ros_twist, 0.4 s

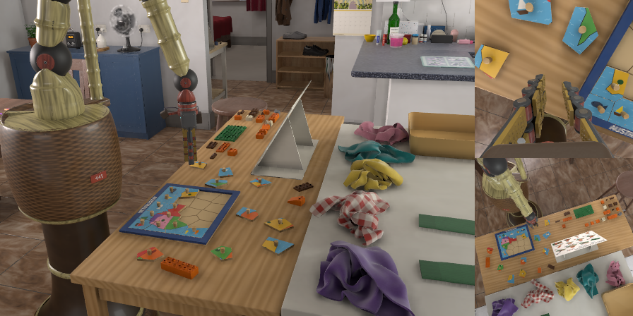R 349 290 90, 1 -1 -100, 75 -67 2, 25. Base. Camera 1470 -808 725, -59 71 -38, 78 63 -3

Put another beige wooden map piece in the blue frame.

twist: {linear: {x: -0.115, y: 0.195, z: -0.039}, angular: {x: -0.01, y: 0.00, z: -1.06}}
gripper: {position: 0.025}
cmd_vel: {linear: {x: 0.000, y: 0.000}, angular: {z: 0.000}}
